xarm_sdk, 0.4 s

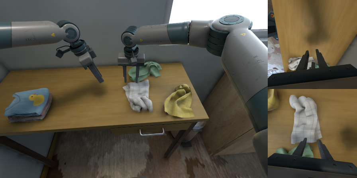R 664 -33 886, -1 2 -100, 10 100 2, 51. L 639 131 940, 0 -28 -96, 94 32 -10, 32. Base. Head -5 49. Camera 135 -5 1418, 65 -5 -76, -8 -100 0
right.set_servo_cartesian([664.5, -33.0, 886.1, 178.9, -0.5, 174.4])
right.set_gripper_position(340)
left.set_servo_cartesian([639.3, 130.7, 940.2, -174.3, 15.1, 110.3])
left.set_gripper_position(210)
base.move(0.0, 0.0, 0.0)
head.move(-4.6, 48.7)

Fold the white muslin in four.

right.set_servo_cartesian([664.9, -32.9, 879.4, 179.8, 0.1, 184.4])
right.set_gripper_position(366)
left.set_servo_cartesian([640.8, 130.3, 939.9, -173.5, 14.8, 112.4])
base.move(-0.1, 0.0, 0.0)
head.move(-4.7, 48.7)
